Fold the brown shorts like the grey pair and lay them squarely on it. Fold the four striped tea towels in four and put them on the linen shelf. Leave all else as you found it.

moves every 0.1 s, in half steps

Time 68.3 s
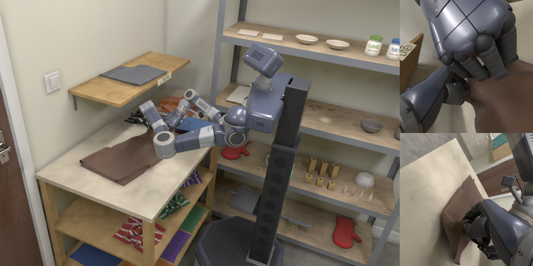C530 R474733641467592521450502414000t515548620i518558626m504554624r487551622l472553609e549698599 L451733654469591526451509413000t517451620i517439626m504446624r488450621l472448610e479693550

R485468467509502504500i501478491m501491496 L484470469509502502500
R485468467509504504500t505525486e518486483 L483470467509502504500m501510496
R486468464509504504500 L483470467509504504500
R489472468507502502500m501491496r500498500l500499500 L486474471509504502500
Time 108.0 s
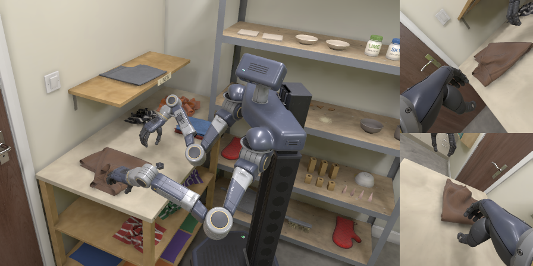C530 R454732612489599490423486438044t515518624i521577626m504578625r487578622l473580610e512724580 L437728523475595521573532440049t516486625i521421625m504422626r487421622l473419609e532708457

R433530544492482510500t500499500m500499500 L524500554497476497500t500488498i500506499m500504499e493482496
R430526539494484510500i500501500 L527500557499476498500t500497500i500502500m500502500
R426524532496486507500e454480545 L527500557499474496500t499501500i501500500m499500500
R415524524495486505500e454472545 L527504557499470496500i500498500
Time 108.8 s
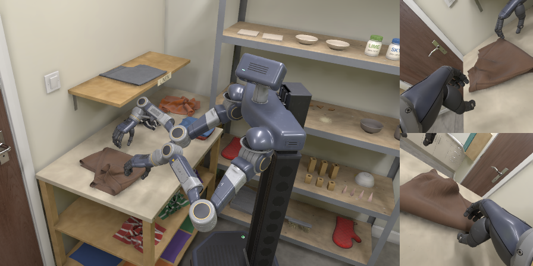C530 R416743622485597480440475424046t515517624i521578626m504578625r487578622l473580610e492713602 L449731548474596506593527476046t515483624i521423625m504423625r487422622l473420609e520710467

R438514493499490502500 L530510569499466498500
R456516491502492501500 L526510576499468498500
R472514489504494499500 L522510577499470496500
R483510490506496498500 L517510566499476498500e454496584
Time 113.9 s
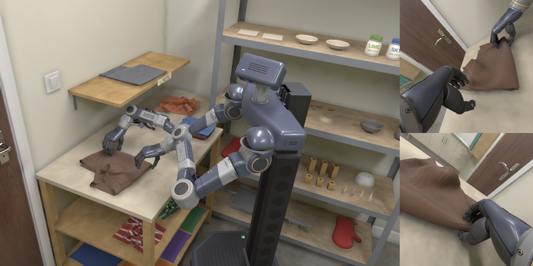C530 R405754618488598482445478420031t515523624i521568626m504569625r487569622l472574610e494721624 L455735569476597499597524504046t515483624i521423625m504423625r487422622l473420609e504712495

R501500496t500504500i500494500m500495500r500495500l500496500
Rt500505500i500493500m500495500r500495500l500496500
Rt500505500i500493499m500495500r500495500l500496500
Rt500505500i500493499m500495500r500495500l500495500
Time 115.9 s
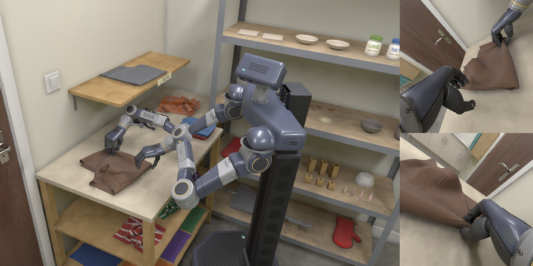C530 R405754617487597482445478420005t515532625i521551626m504552626r487549622l472549609e494720624 L455735569476597499597524504046t515483624i521423625m504423625r487422622l473420609e504712495

R504502501t505541480r502494497
R507498511500506500500t506542480i497477489
R512494522500512500500m504488494
R519490534500520500500
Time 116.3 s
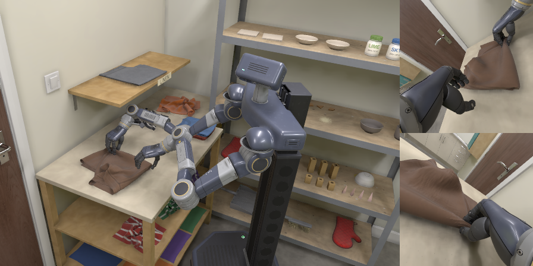C530 R406753619487597482442478422004t515532625i521551626m502551625r487548622l472549609e495722624 L455735569476597499597524504046t515483624i521423625m504423625r487422622l473420609e504712495

R524488543500524500500t505542479i497477488m503487494
R526486543500526500500t505542479
R526488543501526502500
R529490540501524502500
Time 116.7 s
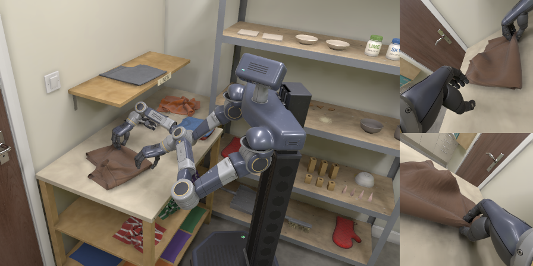C530 R411751629483597485428477434004t516532625i522551626m508552626r488547621l472549609e501730623 L455735569476597499597524504046t515483624i521423625m504423625r487422622l473420609e504712495

R528492536498524501500
R524494527498518501500
R519496518500512500500
hold
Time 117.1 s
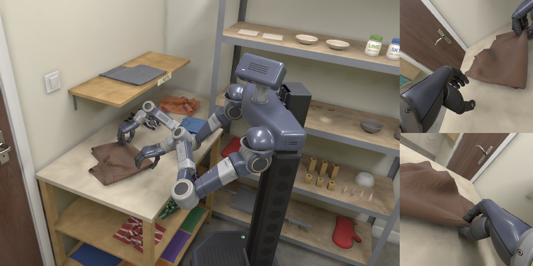C530 R416750635480597486420476445004t516532625i522551626m508552626r488547621l472549609e506734622 L455735569476597499597524504046t515483624i521423625m504423625r487422622l473420609e504712495

hold
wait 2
R502498501
hold
R502500499e499494498 L502500499e502498499
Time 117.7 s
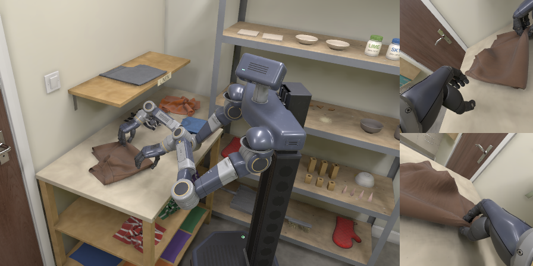C530 R417750635480597486420476446004t516532625i522551626m508552626r488547621l472549609e506734622 L455735569476597499597524504046t515483624i521423625m504423625r487422622l473420609e504712495

Re503488497 Le506494498
Re506484498 Le507490496
Re508480500 Le509486496
Re508476500 Le509482496
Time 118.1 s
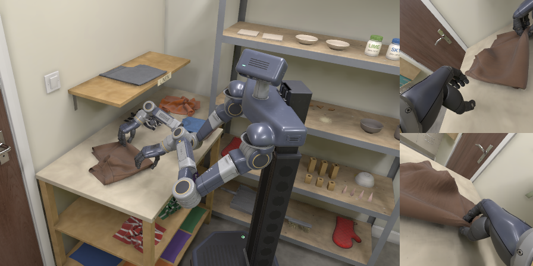C530 R416750635480597487419476446004t516532625i522551626m508552626r488547621l472549609e507731621 L455735569476597499597524504046t515483624i521423625m504423625r487422622l473420609e505710495

Re508472500 Le511480495
R502500499e508470500 Le512480497
Re508468500 Le512478497
Re508466500 Le512478497
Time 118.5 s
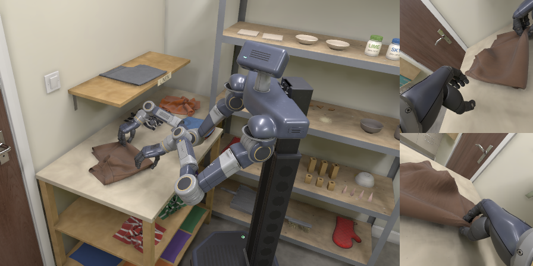C530 R416750635480597486420476446004t516532625i522551626m508552626r488547621l472549609e509725621 L455735569476597499597524504046t515483624i521423625m504423625r487422622l473420609e507705494

Re508466500 Le512476497
Re506466500 Le512476497
Re504468501 Le510478499
R502496499e504472501 Le508480500
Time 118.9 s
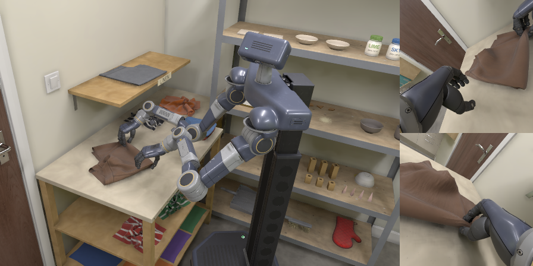C530 R416751635480597486420476446004t516532625i522551626m508552626r488547621l472549609e511718621 L455735569476597499597524504046t515483624i521423625m504423625r487422622l473420609e510700494

Re502478501 Le506484500
hold
R502496501500502500500e500490500 L502496499e502492499
R502496499
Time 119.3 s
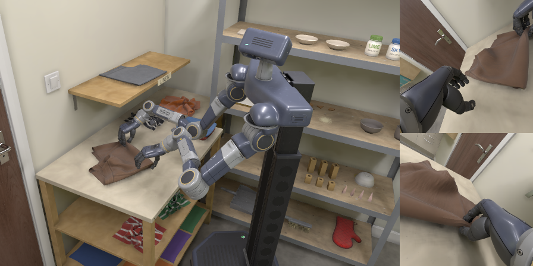C530 R416750635480597487419476446004t516532625i522551626m508552626r488547621l472549609e512714621 L455735569476597499597524504046t515483624i521423625m504423625r487422622l473420609e511697493

hold
hold
hold
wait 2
R511496510500504500500 L504498499
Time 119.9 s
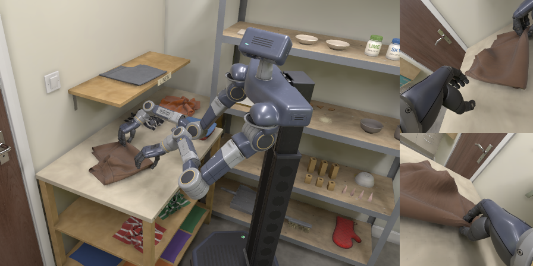C530 R417750635480597487419476446004t516532625i522551626m508552626r488547621l472549609e512714621 L455735569476597499597524504046t515483624i521423625m504423625r487422622l473420609e511697493

R521496517500510500500 L506500500500502500500
R532496527500514500500 L510500508501506498500
R540496533501518502500 L514500513501508498500
R544496534501520502500 L517502518499508498500
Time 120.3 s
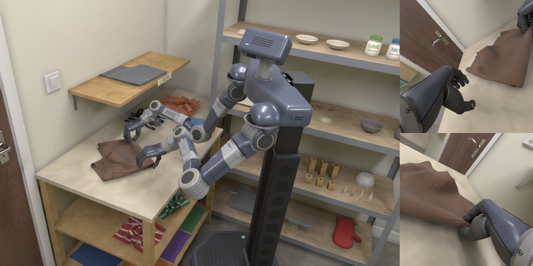C530 R424750642478597489413475457004t516532625i522551626m508552626r488547621l472549609e518718620 L457735571477597500597523500046t515483624i521423625m504423625r487422622l473420609e511697493

R545498531500520500500 L521504525500510500500
R545498530500522500500 L528506534500514500500
R547498529500522500500 L533508541500516500500
R546498525500520500500 L531508546500516500500e491498521
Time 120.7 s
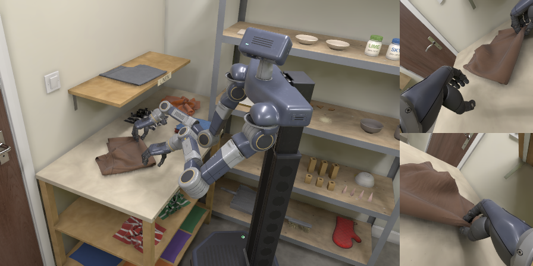C530 R433750648476597493408475471004t515532625i522551626m508552626r488547621l472549609e528723619 L463737579478597502597523490046t515483624i521423625m504423625r487422622l473420609e511698496

R545498521499518498500 L527508549500516500500e488496526
R546498519499518498500 L523508550500514500500e491498527
R548498518500518500500 L523510548500514500500e493500529
R549498514500516500500 L520508546500514500500e493500527
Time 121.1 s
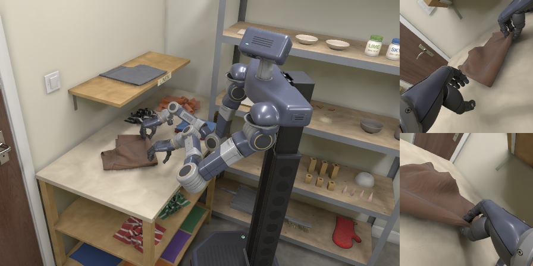C530 R443750653476597496404475484004t515532625i522551626m508552626r488547621l472549609e538726617 L468739590478597504595522479046t515483624i521423625m504423625r487422622l473420609e509698502

R551500512500516500500 L518508545500514500500e494500524
R552500509500516500500 L513506542502514501500e494498524
R552498507500516500500 L508506539502512501500e493496522
R545498507500514500500 L504504530500508500500
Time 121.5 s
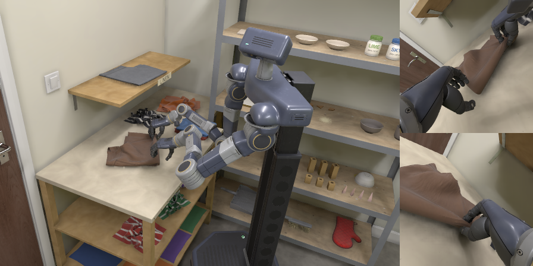C530 R454750655475597499403475496004t515532625i522551626m508552626r488547621l472549609e551728617 L470741600478597507593523470046t515483624i521423625m504423625r487422622l473420609e507698508

R534498503499510498500 L501504520500506500500
L501502512
R506500498
hold
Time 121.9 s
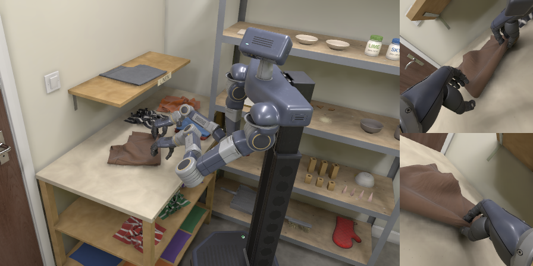C530 R457750655476597499403476499004t515532625i522551626m508552626r488547621l472549609e556728618 L470742602479597507592523468046t515483624i521423625m504423625r487422622l473420609e507697510

hold
hold
hold
L503498497
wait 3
L499500504
R502498499500498500500 L495502512500498500500
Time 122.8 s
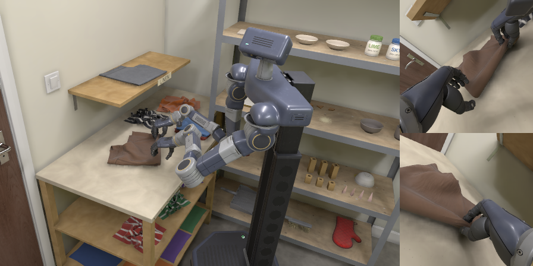C530 R457750655476597499403476499004t515532625i522551626m508552626r488547621l472549609e556728618 L470742602479597507592523468046t515483624i521423625m504423625r487422622l473420609e507697511

R502498499500496500500 L490504517500494500500
R504498499500496500500 L487506520500492500500
R504498499501496502500 L487508520500492500500
R502498499501496502500 L490510517500492500500
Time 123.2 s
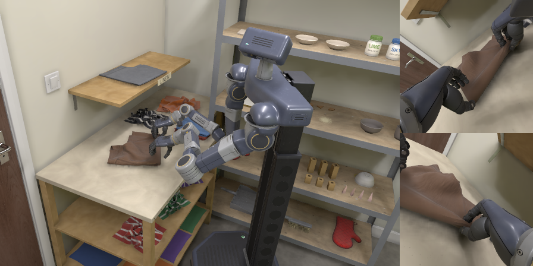C530 R457750655476597499403475496004t515532625i522551626m508552626r488547621l472549609e555728618 L467743607479598506594522473046t515483624i521423625m504423625r487422622l473420609e506697517

R502500499500496500500 L491510515500492500500
R502500499500496500500 L492512510500494500500
R502500499500494500500 L493514506500494500500
R501498498500494500500 L497516503500494500500
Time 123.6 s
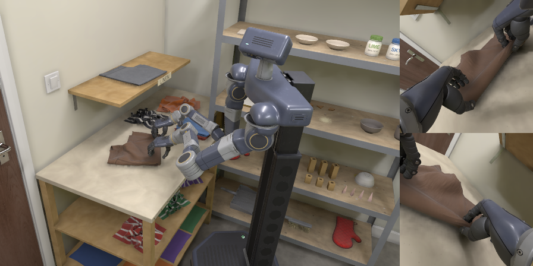C530 R457751655476597498403475492004t515532625i522551626m508552626r488547621l472549609e554728618 L464746609479598505595522478046t515483624i521423625m504423625r487422622l473420609e507697522

R501498498500494500500 L500520500
R504500499500492500500 L500522500e501502502
R504500499500492500500 L499522498e501500502
R502500499500492500500 L500520500
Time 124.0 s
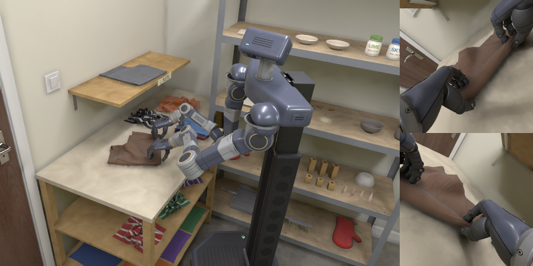C530 R457751655476597496404475487004t515532625i522551626m508552626r488546621l472549609e552728618 L464751610479598504595522479046t515483624i521423625m504423625r487422622l473420609e507698523

R502500499500494500500 L504518499
R502500499500496500500 L504512499
L502506499
L501504498
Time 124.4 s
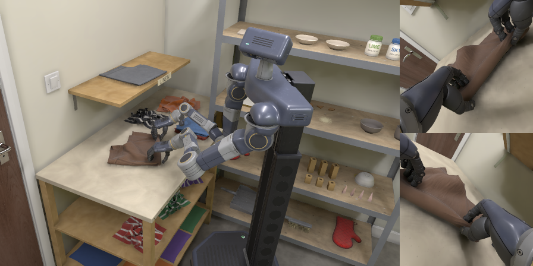C530 R457751655476597496404475484004t515532625i522551626m508552626r488546621l472549609e551728618 L464754610479598504595522479046t514483624i521423625m504423625r487422622l473420609e508699524

hold
hold
L499504498t501495500i500504500m500505500r500506499l500505500
hold
L498504499i500504500m500505500r500506500
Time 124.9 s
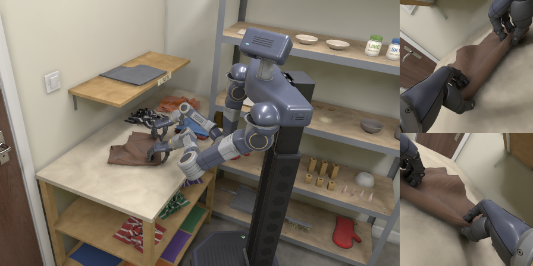C530 R457751655476597496404475484004t515532625i522551626m508552626r488546621l472549609e551728618 L464754610479598504595521479041t515481624i521426625m504426625r487426621l473423609e508699524

L496504499t500496500i500504500m500505500r500505500l500505500
L494504500t500496500i500504500m500505500r500505500l500505500
L494504500m500505500r500505500l500505500
Lt500496500i500504500m500505500r500505500l500505500
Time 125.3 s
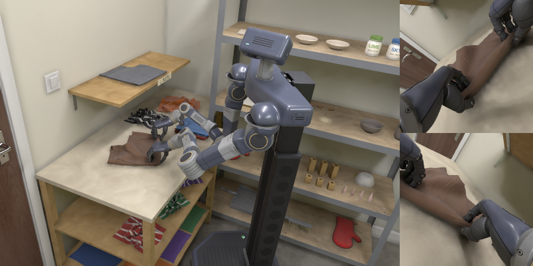C530 R457751655476597496404475484004t515532625i522551626m508552626r488546621l472549609e551728618 L463754610479598504595521479033t515478624i521430625m504431626r487432621l473429609e508699524

L498504499t500496500m500505499r500505500l500505500
Lt500496500i500504500m500506499r500505500l500505500
Lt500495500i500504500r500505500l500505500
Lt500495500i500504500m500505500r500505500l500505500
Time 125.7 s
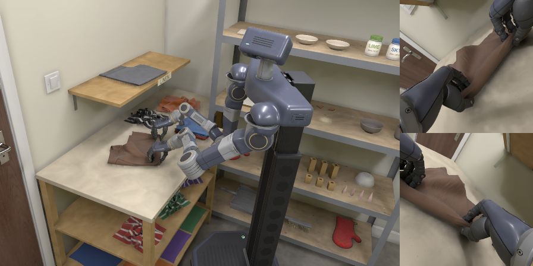C530 R457751655476597496404476484004t515532625i522551626m508552626r488546621l472549609e551728618 L462754610479598504595521479026t515476624i521434625m504436625r487438622l472435609e508698524

Lt500495500i500504500m500505500r500505500l500505500
Lt500494500i500504500m500505500r500505500l500505500
Lt500494500i500505500m500505500r500505500l500505500
Lt500493500i500505500m500506500r500506500l500505500
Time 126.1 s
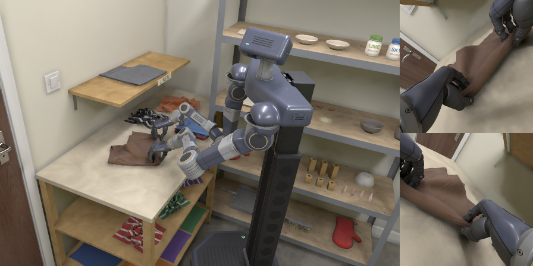C530 R457751655476597496404476484004t515532625i522551626m508552626r488546621l472549609e551728618 L462754610479598504595522479020t514473625i521437626m504439626r487444622l472441609e508698524

Lt501492500i500506500m500506500r500506500l500505500
Lt501496499i500506500m500507499r500506499l500506500
Li500507500m500503499r500506499l500506500
Li500508499l501505500
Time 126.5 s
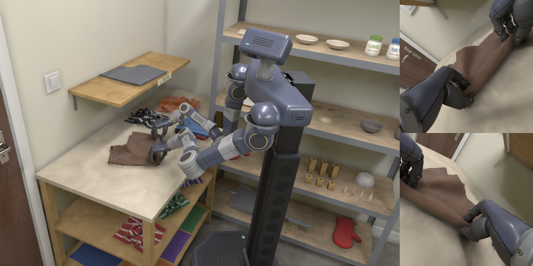C530 R457751655476597496404476484004t515532625i522551626m508552626r488546621l472549609e551728618 L462754610478598504595522479016t515473625i521441627m504442627r487449622l472448609e508698524

Lt500496499i500509499
Li500509498
Lt501484497i500509497m500505498r501501500l500499500
Lt503470490i499516493m500509496l500500499
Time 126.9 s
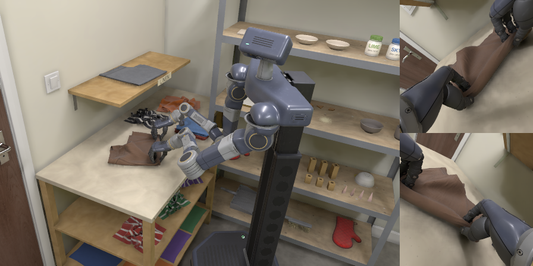C530 R457751655476597496404476484004t515532625i522551626m508552626r488546621l472549609e551728618 L462754610478598504595522479013t515473625i521446626m504443626r487451622l473450609e508698524

Lt505458481i498522489m501512494
Lt504461481m501511495r500502499l500501500
hold
Li498522489m500511495
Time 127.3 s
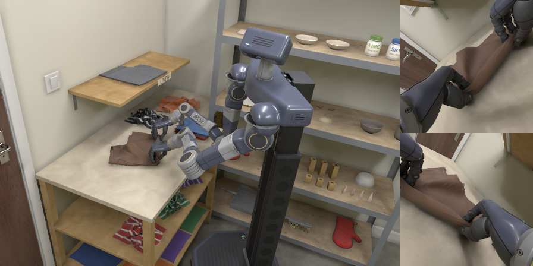C530 R457751655476597496404476484004t515532625i522551626m508552626r488546621l472549609e551728618 L462754610478597505595522479003t516464623i521447626m505446625r487451622l473451609e508698524

Li498523489
R504496499 L503506495t504465483m500512495
R508492498500504500500 L503498495500504500500
R512486497500508500500 L504488493500508500500i498524489
R519480493500510500500 L504474493500512500500t504464482i498525489m501513494
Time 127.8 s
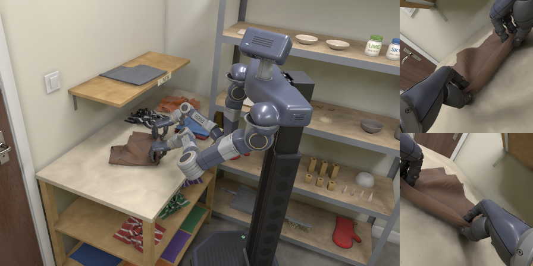C530 R458750655476597496404476487004t515532625i522551626m508552626r488546621l472549609e553728618 L462753610478597505595522476003t516464624i521446626m503446626r487451622l473451609e507698523

R525474493500514500500 L502464493500514500500
R527472493501516502500 L502462493501516502500m502513494e487484473
R529472492501516502500 L502464493501518504500t504462481i498525488e488482470
R531472492501516502500 L500464494501518504500e490486470
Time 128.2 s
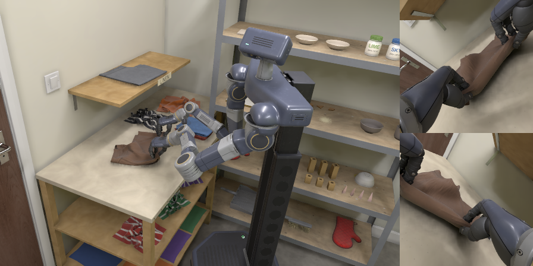C530 R464744654475597499403475498004t515532625i522551626m508552626r488546621l472549609e562728618 L462745609478597508591524465002t516465624i521448626m502447626r487452622l473451609e505695517

R529472492501514502500 L502468493503516503500e493488473
R525478493500512500500 L503476495502514501500t504462481m502513494
R519484495498510501500 L501484496501510502500
R510492497 L501492498
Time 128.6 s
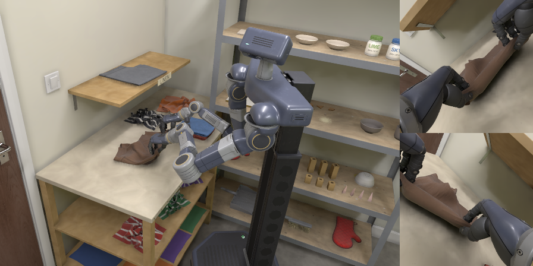C530 R469740653474597501404474507004t515532625i522551626m508552626r488546621l472549609e570727619 L462740608477597511586526456002t516465624i521448626m502447626r487452622l473451609e504693512

R504496499 Lm503514493
hold
hold
Lt503461480m496513493
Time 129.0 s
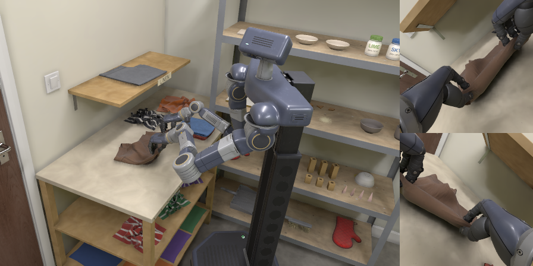C530 R469740653474597501404474507004t515532625i522551626m508552626r488546621l472549609e570727619 L462740608477597511586526456002t517465624i521448626m509448626r487452622l473451609e504693512

hold
hold
hold
hold
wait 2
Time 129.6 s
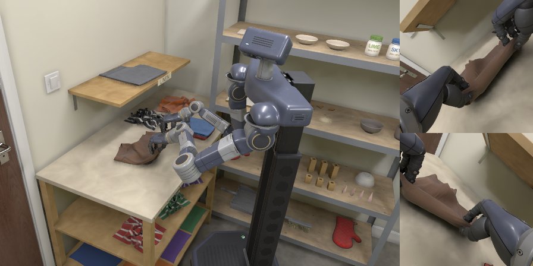C530 R469740653474597501404474507004t515532625i522551626m508552626r488546621l472549609e570727619 L462740608477597511586526456002t516465624i521448626m502448626r487452622l473451609e504693512

hold
R504494499 L501496498
R504484499e501488502 L501486498e499488498
R502470499e501472502 L501470498e499472498
R502458499e498462501 L501456498e499460498
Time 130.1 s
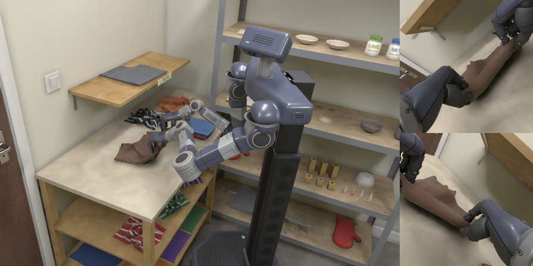C530 R469736653474597501404474507004t515532625i522551626m508552626r488546621l472549609e570724620 L462736608477597512586526456002t516465624i521448626m502448626r487452622l473451609e504690511

R502448499e491460498 L503448497e498456499
R503448497e493460498 L504450499e498456499
R504456499e498460499 L502456499e500458500
R502458499e498460501 L501458498e500460500
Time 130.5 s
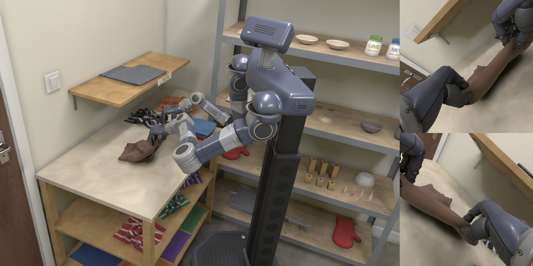C530 R469726653474597501404474507004t515532625i522551626m508552627r488546621l472549609e569715619 L462726608477597512586526456002t516465624i521448626m502448626r487452622l473451609e503680511

R501456498e498460499 L501456498e499460498
R501456498e498460499 L501458498e499460498
R504458499e500460500 L504460499e500458500
R504458499e500460500 L504460499e500460500
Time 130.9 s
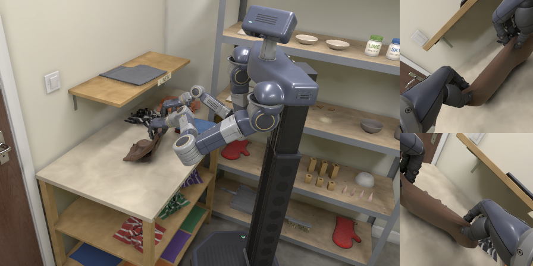C530 R469717653474597501404474507004t515532625i522551626m508552627r488546621l472549609e569706619 L462717608477597512586526456002t516465624i521448626m502448626r487452622l473451609e503671511

R502466499e502460499 L501464498e502462499
R501478498e506466500 L501478498e502472499
hold
hold
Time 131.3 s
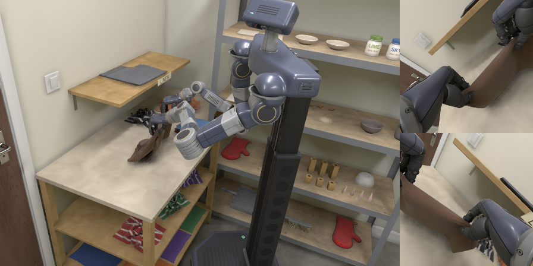C530 R469712653474597501404474507004t515532625i522551626m508552627r488546621l472549609e570699620 L462712608477597512586526456002t516465624i521448626m502448626r487452622l473451609e504666512

hold
hold
hold
hold
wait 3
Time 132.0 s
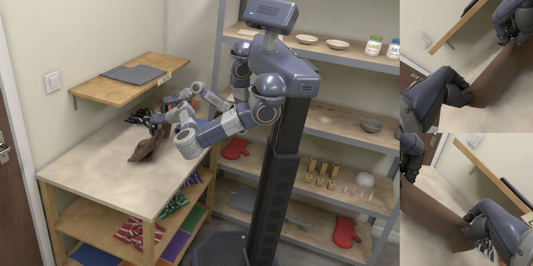C530 R469712653474597501404474507004t515532625i522551626m508552627r488546621l472549609e570700620 L462712608477597512586526456002t516465624i521448626m502448626r487452622l473451609e504666512

R502496499 L503496497
R502488499e498492499 L503488497e499490498
R504474499e500476500 L501476498e500476500
R504460499e500464500 L502462499e500462500
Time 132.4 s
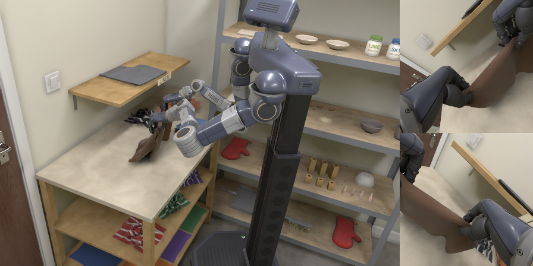C530 R469708653474597501404474507004t515532625i522551626m508552627r488546621l472549609e570697620 L462709608477597512586526456002t516465624i521448626m502448626r487452622l473451609e504663511

R503452497e496460499 L504452499e498456499
R503446497e491460498 L503444497e498454499
R502448499e491460498 L501448498e499456498
R502454499e496458499 L501454498e499458498
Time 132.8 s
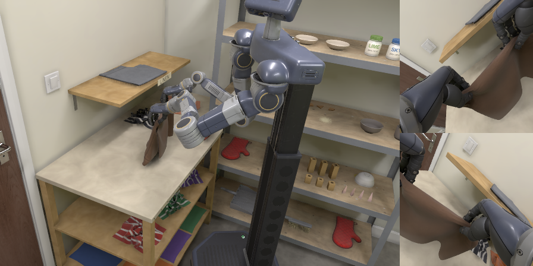C530 R469697653474597501404474507004t515532625i522551626m508552627r488546621l472549609e569688619 L462698608477597512586526456002t516465624i521448626m502448626r487452622l473451609e503653511

R501458498e500458500 L503458497e499458498
R503456497e500458500 L503456497e499458498
R504454499e498460499 L502454499e500458500
R504456499e498460499 L502456499e500458500
